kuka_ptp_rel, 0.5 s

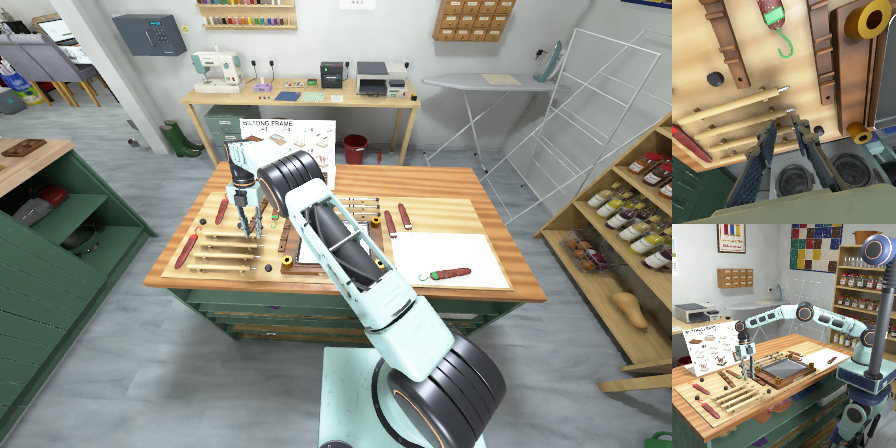R joints -40 67 -3 46 15 78 38, 479 447 95, -28 6 -96, -7 -100 -4, 30. Torso joints 444. Base. Camera -3 138 717, 65 2 -76, 3 -100 0

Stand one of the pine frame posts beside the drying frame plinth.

PTP_REL {A1 -1.73, A2 7.57, A3 -3.01, A4 -13.09, A5 6.58, A6 -0.96, A7 35.82}
